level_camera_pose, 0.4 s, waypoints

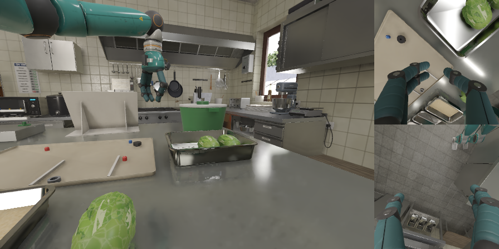R 519 -216 -218, 0 100 0, -71 0 71, 126, tips 0 -75 146, 12 74 147, -12 74 147. L -118 -1 545, -3 100 1, 80 3 -60, 27, tips 0 22 145, 12 -22 147, -12 -22 147. Base. Head 45 10. Camera 228, 0 17 98, 100 0 0
R630446195500600500429500571126t500500500i500500500m500500500 L471500386497600501580503440027t500500500i500500500m500500500 B500500500 E500500

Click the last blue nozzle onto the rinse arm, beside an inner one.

L458504401495599514587511451025t500499500i500501500m500501500
